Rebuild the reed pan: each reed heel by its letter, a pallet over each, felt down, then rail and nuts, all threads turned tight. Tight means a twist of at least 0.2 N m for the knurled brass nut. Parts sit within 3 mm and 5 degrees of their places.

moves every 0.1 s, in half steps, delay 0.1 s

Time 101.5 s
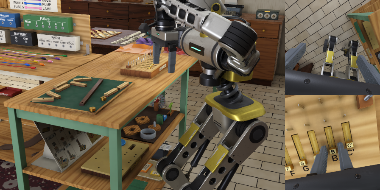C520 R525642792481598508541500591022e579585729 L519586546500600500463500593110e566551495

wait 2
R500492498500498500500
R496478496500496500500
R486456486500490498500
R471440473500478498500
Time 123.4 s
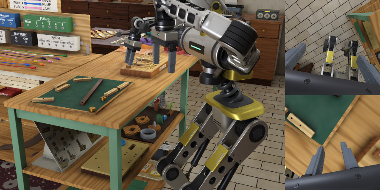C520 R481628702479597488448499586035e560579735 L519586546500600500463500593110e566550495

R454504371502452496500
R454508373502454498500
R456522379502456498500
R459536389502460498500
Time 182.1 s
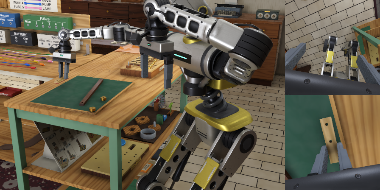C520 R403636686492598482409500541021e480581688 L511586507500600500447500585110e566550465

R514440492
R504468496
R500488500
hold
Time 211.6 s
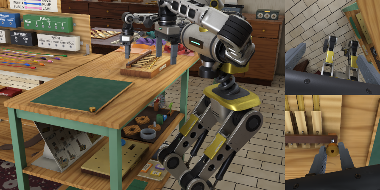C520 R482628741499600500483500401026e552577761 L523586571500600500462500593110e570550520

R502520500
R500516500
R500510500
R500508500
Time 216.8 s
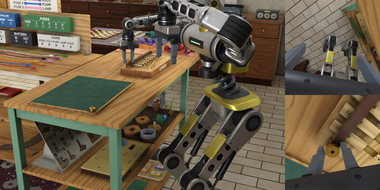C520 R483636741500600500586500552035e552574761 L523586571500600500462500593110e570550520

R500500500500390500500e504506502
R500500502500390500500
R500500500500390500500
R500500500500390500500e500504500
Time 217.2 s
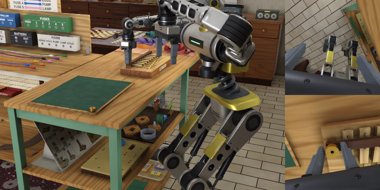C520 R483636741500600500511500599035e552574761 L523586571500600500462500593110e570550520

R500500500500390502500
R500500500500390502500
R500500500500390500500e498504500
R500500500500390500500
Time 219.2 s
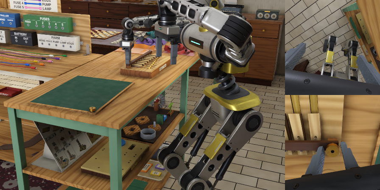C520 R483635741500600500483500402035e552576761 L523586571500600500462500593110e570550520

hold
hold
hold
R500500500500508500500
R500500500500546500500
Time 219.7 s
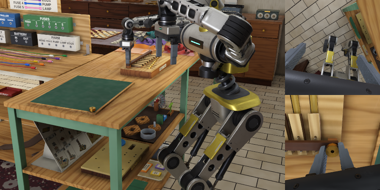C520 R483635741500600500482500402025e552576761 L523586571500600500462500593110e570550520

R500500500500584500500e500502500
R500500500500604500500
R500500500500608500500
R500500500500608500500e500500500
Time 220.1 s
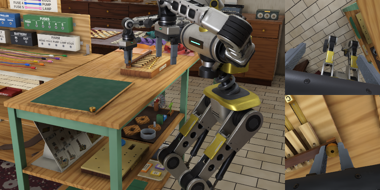C520 R483635741500600500429500430024e552576761 L523586571500600500462500593110e570550520

R500500500500608500500
R500500500500610500500
R500500500500610500500e500498500
R500500500500608500500
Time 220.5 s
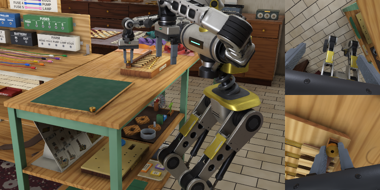C520 R483635741500600500400500503024e552575761 L523586571500600500462500593110e570550520

R500500500500608500500e498502500
R500500500500608500500
R500500500500608500500
R498500500500610500500e498500500
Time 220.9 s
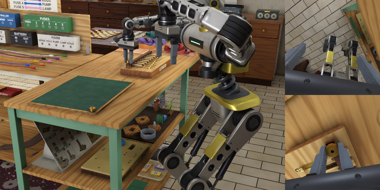C520 R483635741500600500433500574024e552575761 L523586571500600500462500593110e570550520

R498500500500610500500
R498500500498608500500
R498500500500608500500e498500500
R498500500500610500500
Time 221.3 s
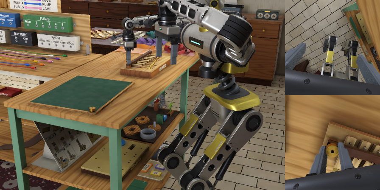C520 R483635741500600500497500600024e552574761 L523586571500600500462500593110e570550520

R498500502500610500500
R498500502500608500500e500498500
R498500502500608500500
R498500502500610500500
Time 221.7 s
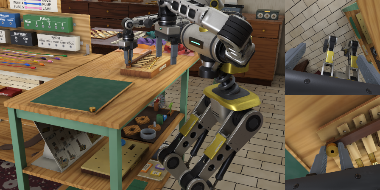C520 R483636741500600500577500564024e552574761 L523586571500600500462500593110e570550520

R498500502500610500500e500498500
R500500502500608500500
R500500502500608500500e500502500
R500500502500610500500
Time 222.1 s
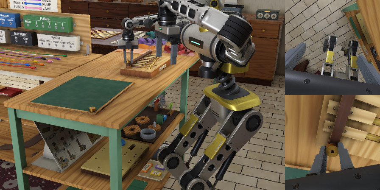C520 R483636741500600500599500489024e552574761 L523586571500600500462500593110e570550520

R500500502500602500500
R500500502500564500500
R500500502500524500500
hold
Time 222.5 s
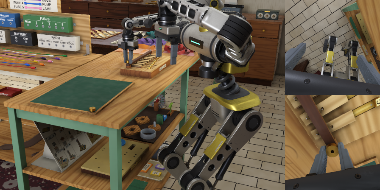C520 R483636741500600500577500436024e552573760 L523586571500600500462500593110e570550520

hold
R500500502500498500511
hold
hold
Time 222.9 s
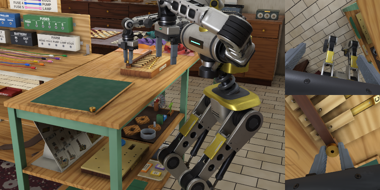C520 R483636741500600500576500435036e552573760 L523586571500600500462500593110e570550520

R500500500500500500500
R500500500500492500500
R500500500500454500500e498506500
R500500498500414500500
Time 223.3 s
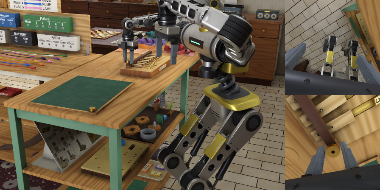C520 R483636741500600500580500441035e552573761 L523586571500600500462500593110e570550520

R500500498500394500500
R500500500500390500500e504506502
R500500500500390500500
R500500500500390500500
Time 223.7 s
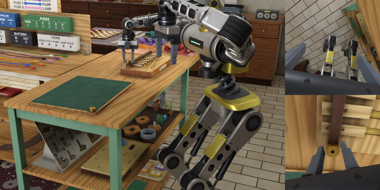C520 R483636741500600500599500514035e552574761 L523586571500600500462500593110e570550520

R500500500500390500500e500502500
R500500500500390502500
R500500500500390502500e500508500
R500498502500390500500
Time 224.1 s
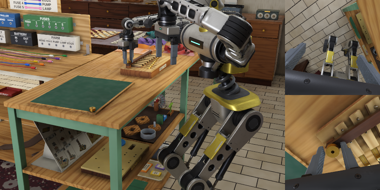C520 R483636741500600500558500581035e552575761 L523586571500600500462500593110e570550520

R500500500500390500500
R500500500500390500500
R500500500500390500500e504506502
R500500500500390500500
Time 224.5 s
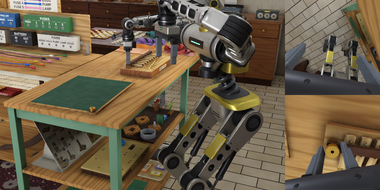C520 R483635741500600500480500598035e552575761 L523586571500600500462500593110e570550520

R500500500500390500500
R500500500500390500500e500502500
R500500500500390500500
R500500500500390500500
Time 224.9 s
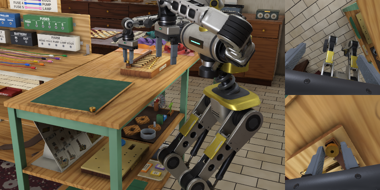C520 R483635741500600500421500561035e552575761 L523586571500600500462500593110e570550520

R500500500500390500500e500504500
R500500500500390500500
R500500500500390500500
R500500500500392500500e500502500
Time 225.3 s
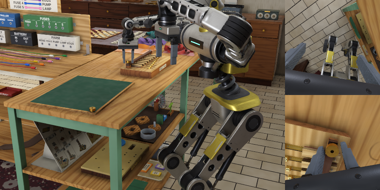C520 R483635741500600500403500474035e552575761 L523586571500600500462500593110e570551520

R500500500500390500500
R500500500500392500500e498504500
R500500500500406500500
R500500500500424500500
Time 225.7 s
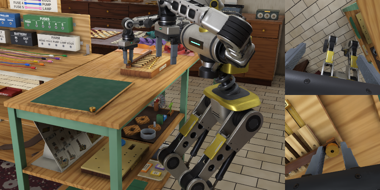C520 R483635741500600500451500413035e552576761 L523586571500600500462500593110e570550520

R500500500500448500500
R500500500500470500500e498506500
R500500500500488500500
hold
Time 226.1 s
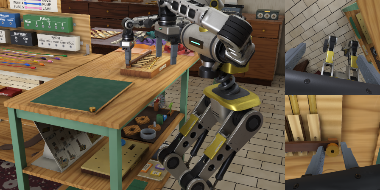C520 R483635741500600500482500402035e552577761 L523586571500600500462500593110e570550520

hold
R500500500500500500465
hold
hold
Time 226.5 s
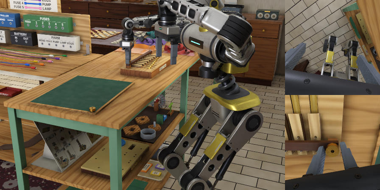C520 R483635741500600500483500401026e552577761 L523586571500600500462500593110e570550520

hold
R500500500500508500500
R500500500500544500500
R500500500500584500500
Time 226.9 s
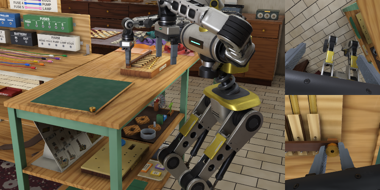C520 R483635741500600500477500403026e552577761 L523586571500600500462500593110e570550520

R500500500500604500500e500498500
R500500500500608500500
R500500500500610500500e498504500
R500500500500610500500
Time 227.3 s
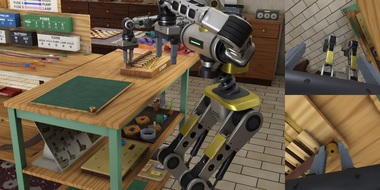C520 R483635741500600500411500454026e552576761 L523586571500600500462500593110e570550520

R500500500500608500500
R500500500500608500500e500498500
R500500500498608500500
R500500500498610500500
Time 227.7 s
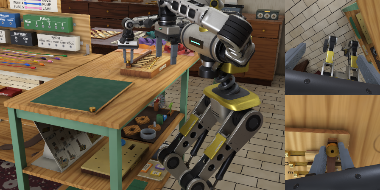C520 R483636741500600500405500532026e552576761 L523586571500600500462500593110e570550520

R500500500500610500500e500500500
R498500500500608500500
R498500500500608500500
R498500500500608500500e498500500
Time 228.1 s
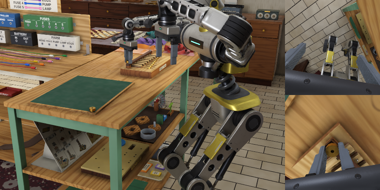C520 R483636741500600500458500591026e552575761 L523586571500600500462500593110e570550520

R498500500500610500500
R498500500500610500500
R498500500500608500500e498498500
R498500502500608500500
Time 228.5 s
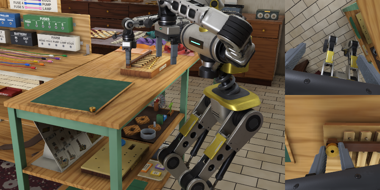C520 R483636741500600500536500593026e552574761 L523586571500600500462500593110e570550520

R498500502500608500500
R498500502500610500500e498502500
R498500502500610500500
R498500502500608500500
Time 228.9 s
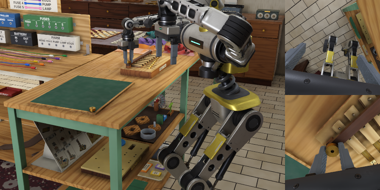C520 R483636741500600500592500538026e552574761 L523586571500600500462500593110e570550520

R500500502500608500500e502498500
R500500502500610500500
R500498502500610500500
R500498502500602500500e502498500
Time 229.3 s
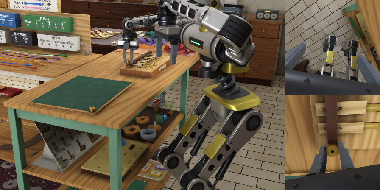C520 R483636741500600500595500469026e552574761 L523586571500600500462500593110e570550520

R500498502500564500500
hold
hold
hold
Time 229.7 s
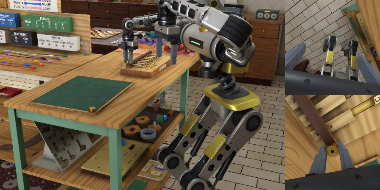C520 R483636741500600500577500436026e552573761 L523586571500600500462500593110e570550520

R500498502500500500510
hold
hold
hold
R500502500500476500500
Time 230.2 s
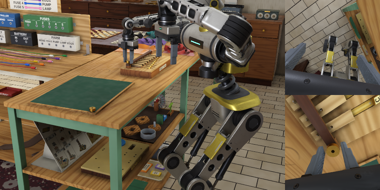C520 R483635741499600500576500435036e552573761 L523586571500600500462500593110e570550520

R500502500500432500500
R500500500500400500500e498504500
R500500500500390500500
R500500500500390500500
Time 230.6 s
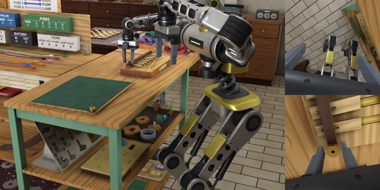C520 R483635741500600500599500483036e552574761 L523586571500600500462500593110e570550520

R500500500502390500500e498504500
R500500498500390500500
R500500500500390500500
R500498500500390500500e504506502
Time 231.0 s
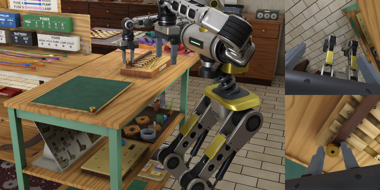C520 R483636741500600500586500552036e552574761 L523586571500600500462500593110e570550520

R502500500500390500500
R500500500500390500500
R500500500500390500500e500502500
R500500500500390502500
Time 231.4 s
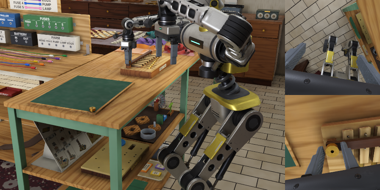C520 R483635741500600500511500599036e552575761 L523586571500600500462500593110e570550520

R500500500500390502500
R500500500500390500500e498504500
R500500500500390500500
R500500500500390500500
